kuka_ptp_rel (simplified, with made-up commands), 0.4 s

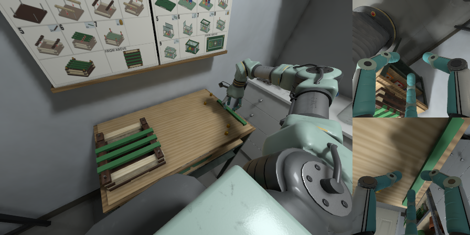R joints 106 80 -124 71 -107 88 -112, 393 -649 205, 0 1 -100, -26 -97 -1, 41, tips 0 -28 146, 25 14 147, -24 14 146. L joints 122 88 -116 134 133 -114 -24, 300 401 297, 0 0 -100, 29 96 0, 49, tips 0 33 147, 28 -17 146, -28 -16 147. Torso joints 429. Base. Head -34 46. Camera 90 -47 716, 57 -39 -72, -57 -82 0

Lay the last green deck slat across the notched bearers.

R: PTP_REL {A1 -6.30, A2 -1.71, A3 2.87, A4 -7.30, A5 3.78, A6 -1.97, A7 -8.18}
R: GRIP(40.6)
L: PTP_REL {A1 -0.05, A2 0.07, A3 -0.03, A4 0.05, A5 -0.13, A6 0.07, A7 -0.06}
L: GRIP(49.2)
